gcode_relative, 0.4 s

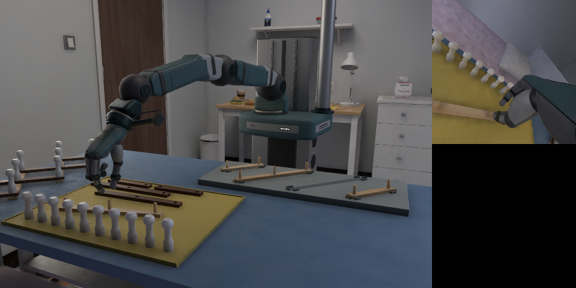R 861 -32 852, -1 0 -100, 100 -6 -1, 7, tips 15 31 124, 15 62 125, 6 44 74. Base. Camera 1395 608 1127, -82 -53 -22, -54 84 -1

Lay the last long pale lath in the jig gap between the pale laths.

G91 G1 X0.8 Y0.5 Z-13.2 A-0.3 B-0.1 C0.5 S6.9
